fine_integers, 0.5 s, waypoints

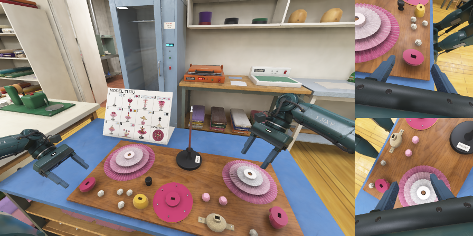R 544 -118 165, -34 34 -88, 71 70 0, 68. L 346 508 76, 2 -76 -65, -100 -3 1, 78. Base. Camera 116 28 527, 83 27 -49, 30 -95 0
54400,-11833,16516,-10339,-24617,-2563,6830,34556,50764,7555,17371,-16815,7951,7800,0,0,0

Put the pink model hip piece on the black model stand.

57849,-15628,10387,-14498,-19550,-6078,6830,34554,50763,7563,17380,-16810,7952,7800,-10,1,0
